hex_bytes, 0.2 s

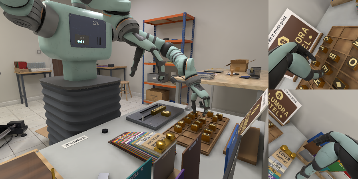R 32 53 415, 0 100 0, 76 0 -65, 81, tips 13 -10 103, 18 89 104, 3 90 105. L 268 229 590, 0 100 0, -49 0 87, 18, tips 13 -18 104, 13 -61 105, 6 -36 62. Base. Camera 303, 0 22 98, 100 0 0

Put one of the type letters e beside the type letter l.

8008008008008008000008008008008008008008008008007FF8028057F5809802C89800800800800800800800800800800800800
